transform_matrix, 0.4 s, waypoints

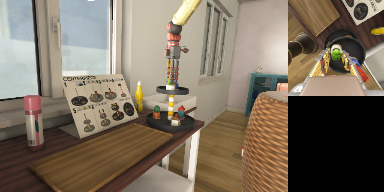R 605 -308 272, 0 1 -100, 79 -62 -1, 45. Base. Camera 198 611 361, 53 -83 -19, -84 -54 4
matrix: 0.615 0.788 -0.002 0.605 0.788 -0.615 0.009 -0.308 0.006 -0.007 -1.000 0.272; gripper: 0.045
base: 0.000 0.000 0.000

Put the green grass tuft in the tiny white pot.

matrix: 0.615 0.789 -0.001 0.601 0.789 -0.615 0.008 -0.306 0.006 -0.005 -1.000 0.328
